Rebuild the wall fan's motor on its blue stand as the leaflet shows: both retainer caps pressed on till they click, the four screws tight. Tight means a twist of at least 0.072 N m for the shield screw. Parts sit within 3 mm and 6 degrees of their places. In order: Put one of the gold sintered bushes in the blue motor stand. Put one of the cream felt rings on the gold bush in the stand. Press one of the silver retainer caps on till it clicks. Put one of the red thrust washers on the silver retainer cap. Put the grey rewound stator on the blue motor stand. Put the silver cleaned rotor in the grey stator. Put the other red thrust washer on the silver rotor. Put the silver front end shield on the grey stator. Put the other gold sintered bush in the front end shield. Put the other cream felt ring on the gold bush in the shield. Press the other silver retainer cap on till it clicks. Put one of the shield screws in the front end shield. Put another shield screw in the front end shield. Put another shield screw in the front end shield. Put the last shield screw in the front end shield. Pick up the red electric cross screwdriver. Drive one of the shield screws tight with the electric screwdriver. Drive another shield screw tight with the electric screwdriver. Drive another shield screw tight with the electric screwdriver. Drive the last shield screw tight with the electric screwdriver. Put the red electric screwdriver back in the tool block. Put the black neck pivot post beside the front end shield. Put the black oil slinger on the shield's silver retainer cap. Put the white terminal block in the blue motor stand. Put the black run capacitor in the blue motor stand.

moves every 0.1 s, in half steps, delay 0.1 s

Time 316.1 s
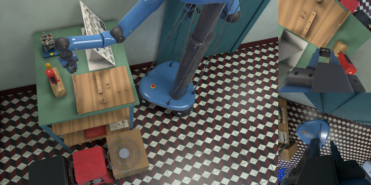C563 R618821584500600500577500563037e668752522 L417782434500600500421500439035e484743470

B520518461
B527523448
B533527439
B535529434
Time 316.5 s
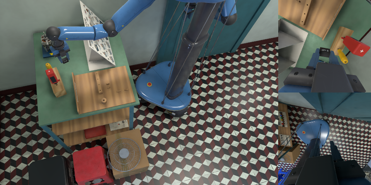C563 R615821583499600501584500555037e658752517 L399782455500600501414500448035e470743483

B535529432
B533528435
B529525444
L506494498 B523519455
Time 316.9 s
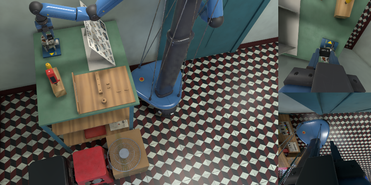C563 R606821584500600500594500535037e632752509 L367783508501600500405501469035e442743522

B515513469
B507506485
hold
hold
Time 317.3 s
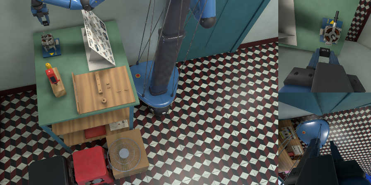C563 R604821586500600500596500527037e627752509 L359783528501600500403501476035e437743532

hold
hold
hold
hold
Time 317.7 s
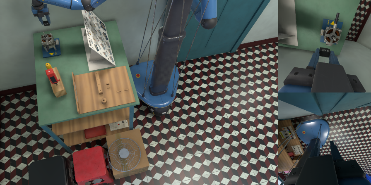C563 R605821584500600501596500527037e627752508 L361782527500600500403500476035e438743532

hold
hold
hold
hold
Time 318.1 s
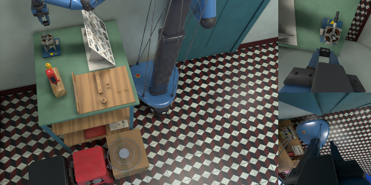C563 R604821585500600501596500527037e627752508 L360782527500600500403500476035e437743532

hold
hold
hold
hold
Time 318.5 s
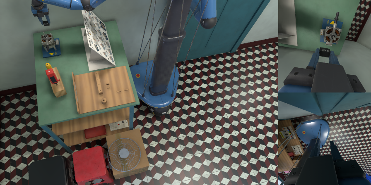C563 R605821585500600501596500527037e627752508 L360782527500600500403500476035e437743532

hold
hold
hold
hold
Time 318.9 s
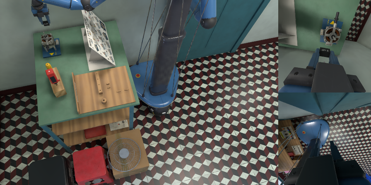C563 R605821585500600501596500527037e627752508 L360782527500600500403500476035e437743532

hold
hold
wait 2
L491524504
L477552508
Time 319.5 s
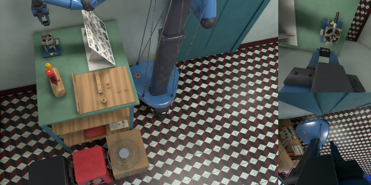C563 R605821585500600501596500527037e627752508 L359784527500600500403500476035e437742532

L470566511500498500500
L465566511
L469556509499498503500
L476538506
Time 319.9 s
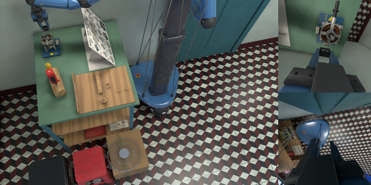C563 R604821585500600501596500527037e627752508 L353799530501600500403501475035e432736533

L486520504
hold
hold
hold
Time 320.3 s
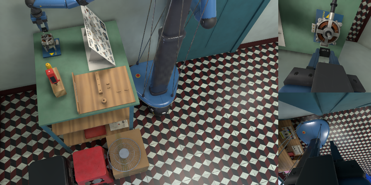C563 R605821585500600501596500527037e627752508 L351801530500600500403500474035e430734533

R500500500
R500510500e500510500 L500510500e499508498
R500526500e500526500 L500526500e499526498
R500538500e500540500 L500538500e499538498
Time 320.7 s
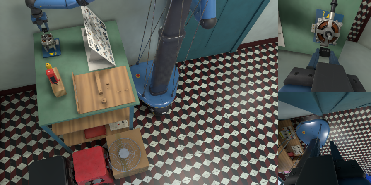C563 R605824585500600501596500527037e627754508 L351804530500600500403500474035e430736533

R500540500e500542500 L500540500e499542498
R500534500e500538500 L500534500e500538500
R500520500e500524500 L500520500e500524500
hold
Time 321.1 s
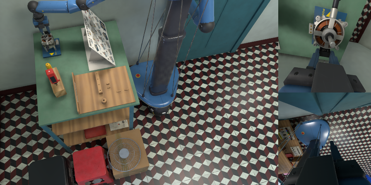C563 R604831585500600501596500527037e627761508 L351811530500600500403500474035e430743533

hold
hold
hold
hold
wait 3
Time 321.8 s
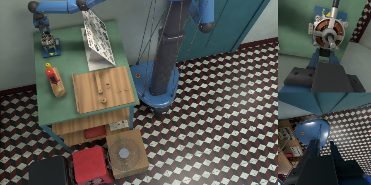C563 R604831585500600501596500527037e627762508 L351812530500600500403500474035e430744533

hold
L502512499
L502524499502500499500
L500524500
L498516501
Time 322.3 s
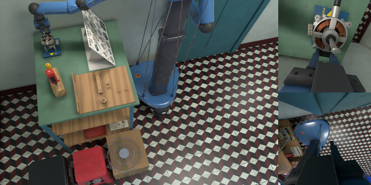C563 R605831585500600501596500527037e627762508 L351815530501600500403501474035e430743533

L500508500
hold
hold
L500508500
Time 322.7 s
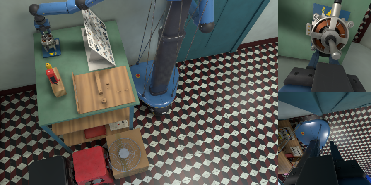C563 R604831585500600501596500527037e627762508 L351817530500600501403500474035e429742533

L500516500
R500500500 L500510500
hold
hold
L500502500500500500510
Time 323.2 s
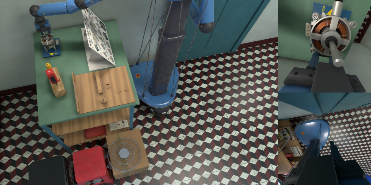C563 R605831585500600501596500527037e627762508 L351819530500600501403501474035e428741533

R500500500 L500502500500500500509
hold
hold
hold
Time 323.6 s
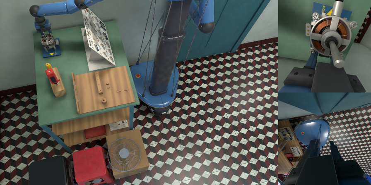C563 R605831585500600501596500527037e627762508 L351819530501600501403501474044e428741533

L500498500
L500484500
L500462500
L500440500
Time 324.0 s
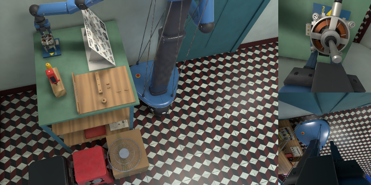C563 R604831585500600501596500527037e627762508 L351815530500600501403500474044e430743533

L500424500
L497414499
L496412495
L494408492499500503540
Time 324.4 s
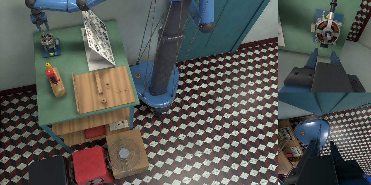C563 R605831585500600501596500527037e627762508 L350797530500600501403500474044e430743533

L493408488498500505540
L492410486499500507540
L490410483500500509540
L491410480500500511540
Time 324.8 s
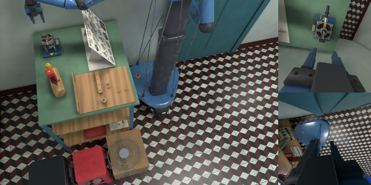C563 R605831585500600501596500527037e627762508 L348777527494600500404494474066e428741532

L489410481500500511527
L492432486499500507500
L497468493
hold
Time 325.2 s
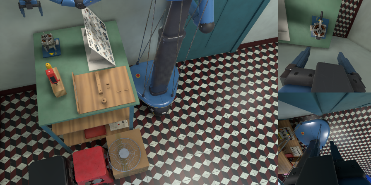C563 R605831585500600501596500527037e627762508 L347762523488599499404488475093e426737530

hold
hold
hold
hold
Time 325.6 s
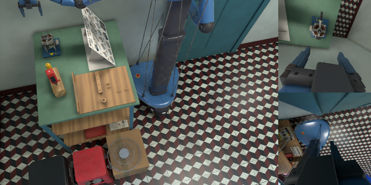C563 R604831585500600501596500527037e627762508 L347763523488599499404489474093e426737530

hold
hold
hold
hold
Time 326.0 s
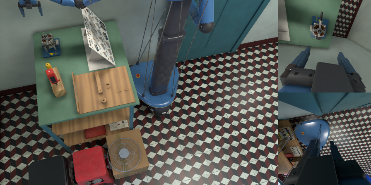C563 R605831585500600501596500527037e627762508 L347763523488599499404489474093e426737530

hold
hold
hold
hold
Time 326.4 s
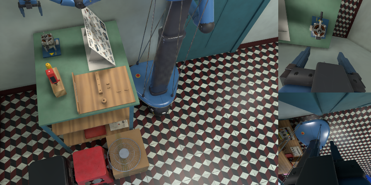C563 R605831585500600501596500527037e627762508 L347763523488599499404489474093e426737530

done
